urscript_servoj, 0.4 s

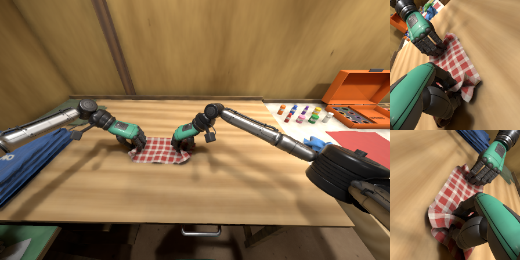R joints 74 24 -71 83 90 -62 -40, 519 50 834, 1 6 -100, 2 100 6, 3, tips 16 42 120, 21 58 123, 4 62 123, -12 61 122, -27 63 109. L joints 78 58 -75 79 121 -73 -80, 525 251 834, 0 -9 -100, 2 100 -9, 0, tips 16 -44 119, 20 -59 124, 4 -60 123, -13 -60 122, -28 -62 109. Torso joints 205. Base. Head 0 32. Camera 165 0 1261, 75 0 -66, 0 -100 0
servoj([1.2958, 0.4185, -1.2340, 1.4437, 1.5753, -1.0826, -0.7008]) # right
rq_move(247) # right
set_thumb([0.016, 0.042, 0.120]) # right
set_index([0.021, 0.058, 0.123]) # right
set_middle([0.004, 0.062, 0.123]) # right
set_ring([-0.012, 0.061, 0.122]) # right
set_little([-0.027, 0.063, 0.109]) # right
servoj([1.3557, 1.0170, -1.3102, 1.3794, 2.1132, -1.2740, -1.3988]) # left
rq_move(255) # left
set_thumb([0.016, -0.044, 0.119]) # left
set_index([0.020, -0.059, 0.124]) # left
set_middle([0.004, -0.060, 0.123]) # left
set_ring([-0.013, -0.060, 0.122]) # left
set_little([-0.028, -0.062, 0.109]) # left
set_torso([0.205])
set_base([0.000, 0.000, 0.0000])
set_head([0.0014, 0.5514])

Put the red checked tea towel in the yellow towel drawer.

servoj([1.2845, 0.4110, -1.2267, 1.4357, 1.5813, -1.0682, -0.7130]) # right
rq_move(211) # right
set_thumb([0.015, 0.033, 0.123]) # right
set_index([0.021, 0.062, 0.125]) # right
set_middle([0.004, 0.064, 0.125]) # right
set_ring([-0.012, 0.060, 0.122]) # right
set_little([-0.027, 0.062, 0.109]) # right
servoj([1.3435, 1.0120, -1.3023, 1.3723, 2.1307, -1.2691, -1.4111]) # left
set_thumb([0.016, -0.042, 0.121]) # left
set_index([0.021, -0.054, 0.123]) # left
set_middle([0.004, -0.057, 0.124]) # left
set_ring([-0.013, -0.055, 0.122]) # left
set_little([-0.028, -0.057, 0.109]) # left
set_base([0.000, 0.000, -0.0001])
set_head([-0.0002, 0.5528])
